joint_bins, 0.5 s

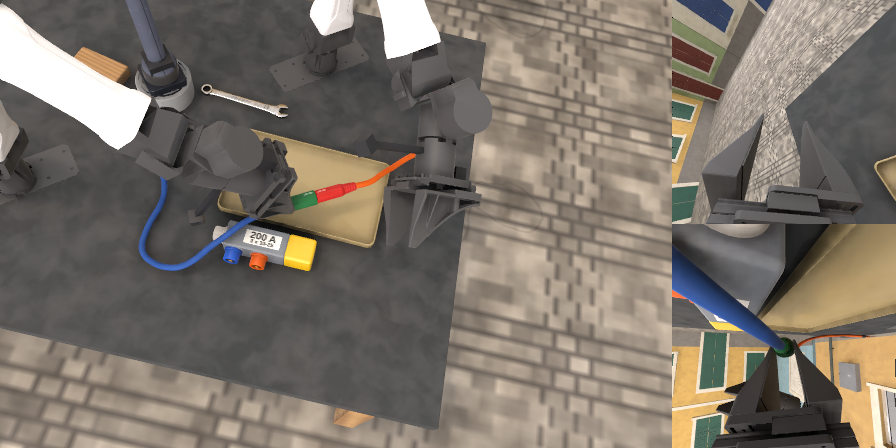R joints 49 12 117 0 72 -26, 340 74 70, 25 76 -60, -97 19 -16, 23. L joints 1 4 124 -12 60 101, 509 167 183, 76 -52 -39, -53 -16 -83, 51. Camera 680 -115 867, -31 28 -91, 49 86 10

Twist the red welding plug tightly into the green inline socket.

149 156 106 134 151 198 46 128 128 128 128 128 128 172
